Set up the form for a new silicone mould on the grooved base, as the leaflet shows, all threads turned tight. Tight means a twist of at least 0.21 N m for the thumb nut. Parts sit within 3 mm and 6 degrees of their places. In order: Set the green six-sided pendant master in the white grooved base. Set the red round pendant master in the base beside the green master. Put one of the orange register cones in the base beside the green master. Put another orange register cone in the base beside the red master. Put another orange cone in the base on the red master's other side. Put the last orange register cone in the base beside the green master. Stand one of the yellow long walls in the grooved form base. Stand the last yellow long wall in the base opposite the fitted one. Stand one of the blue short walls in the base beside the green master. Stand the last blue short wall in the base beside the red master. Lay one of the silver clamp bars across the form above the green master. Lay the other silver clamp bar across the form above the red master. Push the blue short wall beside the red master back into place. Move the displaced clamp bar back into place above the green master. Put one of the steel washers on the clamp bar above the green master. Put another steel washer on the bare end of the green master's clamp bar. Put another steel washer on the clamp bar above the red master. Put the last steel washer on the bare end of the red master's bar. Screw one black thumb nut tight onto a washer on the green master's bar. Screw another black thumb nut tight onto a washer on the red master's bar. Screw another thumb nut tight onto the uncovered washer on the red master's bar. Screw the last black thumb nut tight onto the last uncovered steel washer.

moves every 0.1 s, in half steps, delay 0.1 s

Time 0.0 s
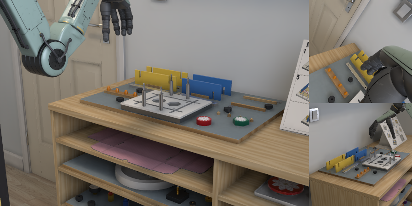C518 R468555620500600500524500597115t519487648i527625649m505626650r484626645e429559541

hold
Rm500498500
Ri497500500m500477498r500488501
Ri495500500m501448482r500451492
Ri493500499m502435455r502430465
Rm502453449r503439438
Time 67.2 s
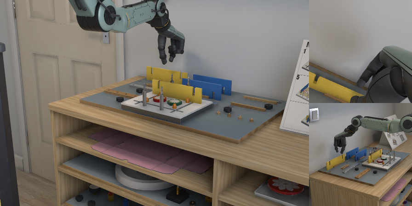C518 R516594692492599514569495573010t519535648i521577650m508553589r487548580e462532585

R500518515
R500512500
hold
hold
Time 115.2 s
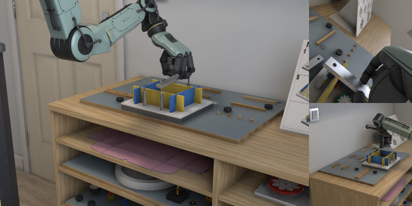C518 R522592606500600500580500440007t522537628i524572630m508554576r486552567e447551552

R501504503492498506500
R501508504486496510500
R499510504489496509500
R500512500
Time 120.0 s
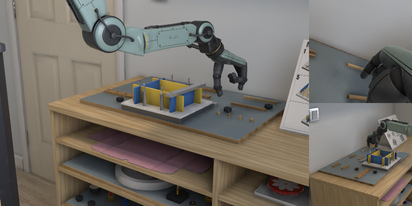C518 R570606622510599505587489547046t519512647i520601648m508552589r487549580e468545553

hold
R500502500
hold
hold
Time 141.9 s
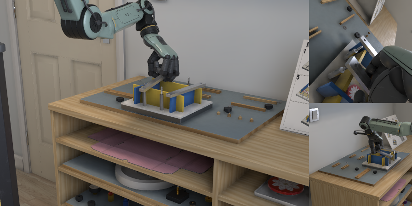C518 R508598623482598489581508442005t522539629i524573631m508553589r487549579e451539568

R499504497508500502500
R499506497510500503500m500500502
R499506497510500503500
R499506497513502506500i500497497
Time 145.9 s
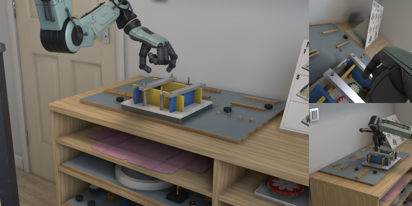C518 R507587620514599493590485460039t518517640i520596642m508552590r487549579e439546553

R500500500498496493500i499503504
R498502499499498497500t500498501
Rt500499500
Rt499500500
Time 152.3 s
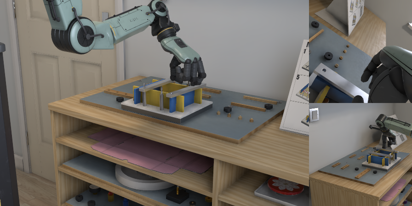C518 R530596598500600500574500433018t522530629i523582630m508552589r487548580e448545550

R500518500
R498512499
R498508499
R500504500
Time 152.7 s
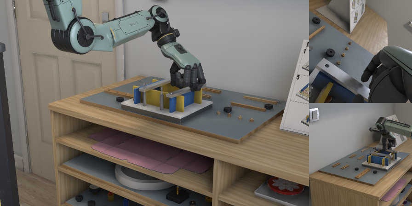C518 R530600598500600500574500433017t522530629i523582630m508552589r487548580e448545550

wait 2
R500500500t500501500i500499500
Rt500505500i500495500
hold
Ri500495500
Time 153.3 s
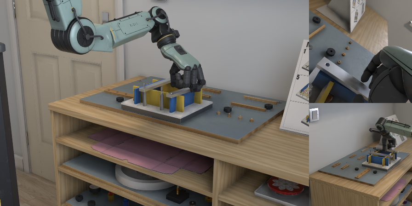C518 R530601598500600500574500433014t522533629i523579630m508552589r487548580e448545550

Rt500502500i501495500
Ri501495500
Rt500502500i501495500
Rt500500499i500498499
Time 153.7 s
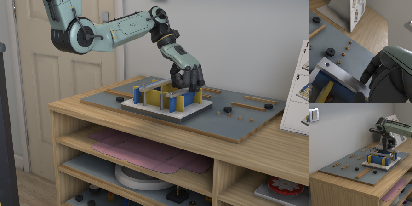C518 R530601598500600500574500433009t522536629i524574631m508552589r487548580e448545550

Rt501506497i501494497m500500497r500500497
Rt501511495i501490494m500500496r500500496
R500498500t501512495i502489494
R500484500t501513495i502487494m500500496r500500497
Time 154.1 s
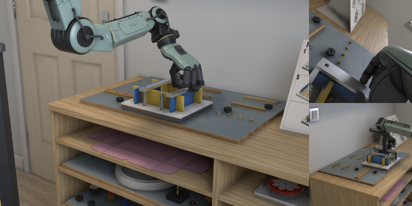C518 R530601598500600500574500433007t522537628i524573630m508552586r487548577e448545550

R495470503500498500500m500500496r500500497
R481458515500494500500m500500496r500500497
R466454527500492500500m500500496r500500497
R461470532500492500500m500500496r500501497
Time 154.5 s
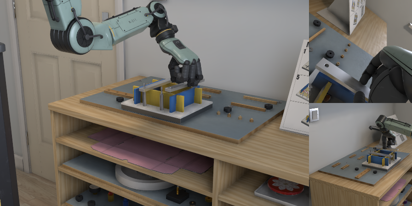C518 R527593600500600500576500436007t522537628i524573631m508552582r487549573e447546550

R464492528500492500500
R478504516500494500500m500500497r500501497
R494508505
Rm500501498r500501498
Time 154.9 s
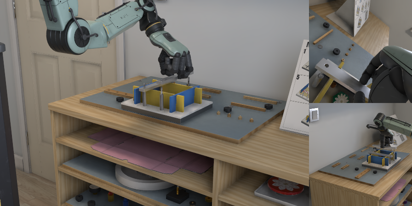C518 R520592605501600500580499439007t522537628i524573631m508553578r487550570e445546550

hold
Rm500501499r500502499
hold
hold
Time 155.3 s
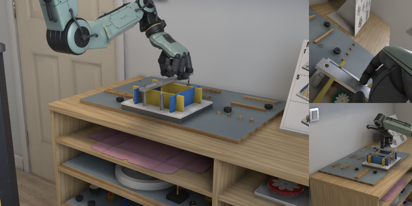C518 R521592605500600500580500439007t522537628i524573631m508554576r487551568e445546550

R500504500500502500500
R501508498500504500500
R501508498
R500510500
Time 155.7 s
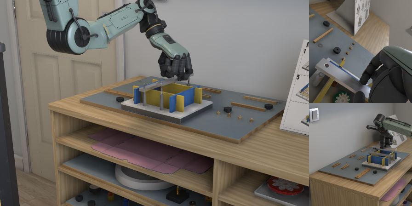C518 R521593605501600500578500438007t522537628i524573631m508554576r487552568e445546550

R498512499
R498514499
R500518500
R500522500
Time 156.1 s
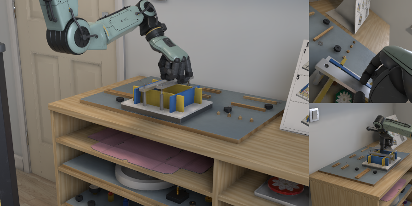C518 R521596605500600500578500438007t522537628i524573631m508554576r487552568e445546550

R500520500
R500514500
hold
hold
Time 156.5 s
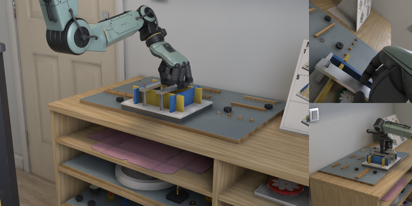C518 R521600605500600500578500438007t522537628i524573631m508554576r487552568e445546550

Rt501509496i502490495
R500500500t501503499i501496499
Rt500499500i500501500
hold
Rt500499500i500501500
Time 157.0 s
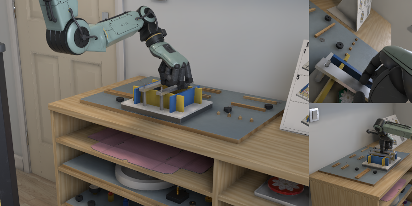C518 R521600605501600500578500438009t522536629i524574631m508554576r487552568e445546550

Rt500499500i500501500
Rt500497500i500503500
Rt500493501i499508499m500499504r500499503
Rt500495500i499506499m500499507r500499506
Rt500499500m500500507r500499506
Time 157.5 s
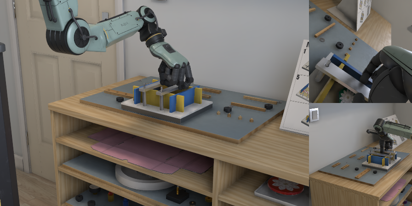C518 R521600605500600500578500438014t522532629i524578631m508553576r487552568e445546550

R500498500m500500507r500499506
R500484500t500502500i500499500m500500507r500498505
R506470500500498500500r500498505
R536468505503486499500m500500503
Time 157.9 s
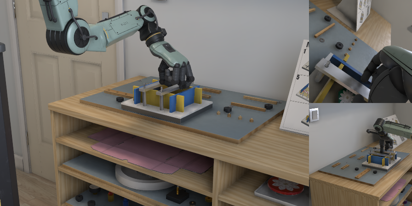C518 R521599605501600500578500438017t522531629i523581630m508553586r487550576e445546550

R572474512505472497500
R600490515505460497500m500500501r500500501
R615508515508454496500
R619520516510452495500
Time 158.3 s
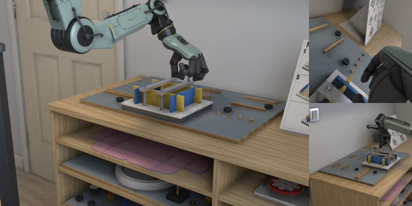C518 R538594608501600504591501459016t522532629i523580630m508553589r487548579e452544551

R617526516508452494500
R612532517508454494500
R606540515509458497500
R582542511509468497500
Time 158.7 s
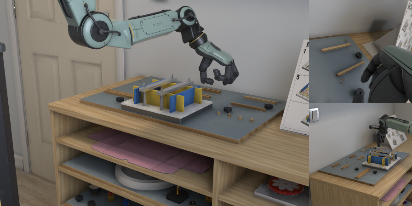C518 R563601611500600510600500494016t522532629i523580630m508553590r487548580e466539553

R555538507507480498500
R527526502503490497500
R508514501
hold
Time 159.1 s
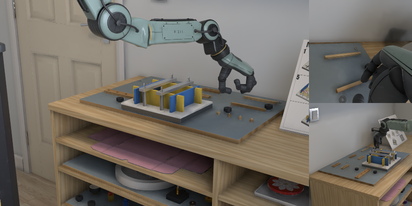C518 R574608613499599513600500507016t522532629i523580630m508553590r487548580e472536554

hold
hold
hold
hold
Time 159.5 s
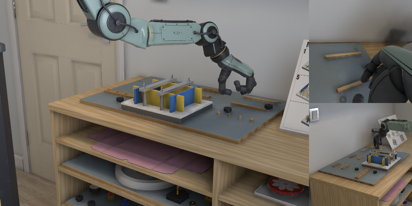C518 R574608613500599513600499507016t522532629i523580630m508553590r487548580e472536554

hold
Re500508500
hold
Re499516497
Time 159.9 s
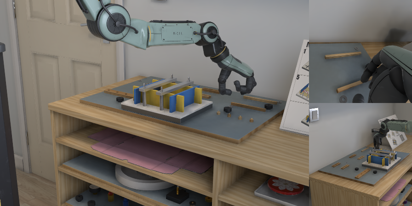C518 R574608613500599513600499507016t522532629i523580630m508553590r487548580e472537554

R500498500e499520497
Re497524497
Re499524497
Re499526497
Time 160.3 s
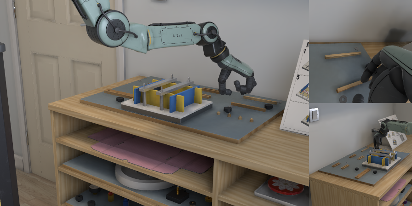C518 R574608613500599513600499507016t522532629i523580630m508553590r487548580e471542553

Re498528499
Re500532500
R500498500e500534500
Re502536501
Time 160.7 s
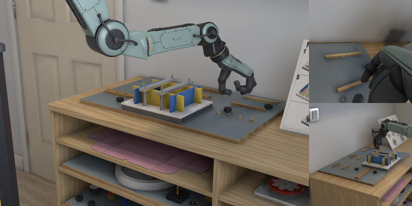C518 R574608613500599513600499507016t522532629i523580630m508553590r487548580e471550553

Re502536501
Re502536501
Re504536501
Re506536502
